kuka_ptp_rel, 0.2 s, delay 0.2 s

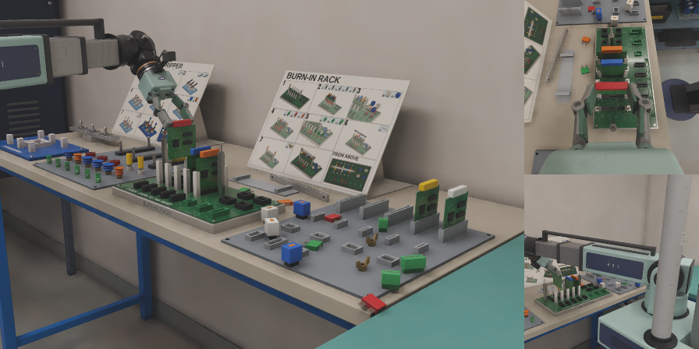R joints -20 91 89 98 -44 -104 103, 659 61 166, 1 -71 -70, -100 -1 0, 51. Torso joints 679. Base. Camera -149 -1077 390, 67 70 -25, 73 -69 0

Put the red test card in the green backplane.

PTP_REL {A1 0.04, A2 -0.34, A3 -0.5, A4 -0.5, A5 0.05, A6 0.28, A7 0.22}
GRIP(41.0)
